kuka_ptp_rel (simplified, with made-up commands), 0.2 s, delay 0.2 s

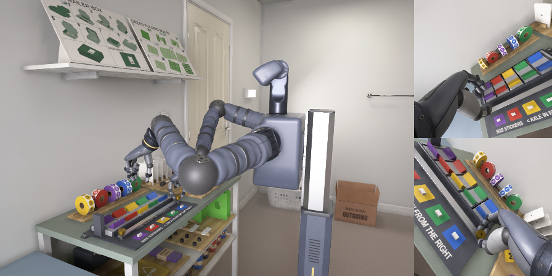R joints 108 2 -125 109 -127 57 -71, 467 73 35, 0 0 -100, 96 29 0, 14, tips 9 33 123, 24 63 125, 6 61 124, -10 43 56, -22 42 51. L joints 68 78 -53 125 69 -79 45, 478 330 193, 0 0 -100, -100 0 0, 38, tips 15 -20 124, 24 -73 125, 6 -73 125, -10 -40 66, -22 -39 59. Torso joints 680. Base. Camera -113 1124 492, 38 -91 -16, -92 -38 0

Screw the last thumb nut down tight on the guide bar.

R: PTP_REL {A1 0.00, A2 0.06, A3 -0.02, A4 0.02, A5 -0.03, A6 -0.04, A7 0.00}
R: GRIP(21.0)
R: SET_thumb({thumb_x 0.3, thumb_y -3.1, thumb_z 0.1})
R: SET_index({index_x -0.7, index_y 2.9, index_z 0.4})
R: SET_middle({middle_x -0.5, middle_y 3.3, middle_z 0.7})
L: PTP_REL {A1 0.03, A2 -0.10, A3 0.00, A4 -0.01, A5 -0.04, A6 -0.09, A7 0.04}
L: GRIP(38.5)
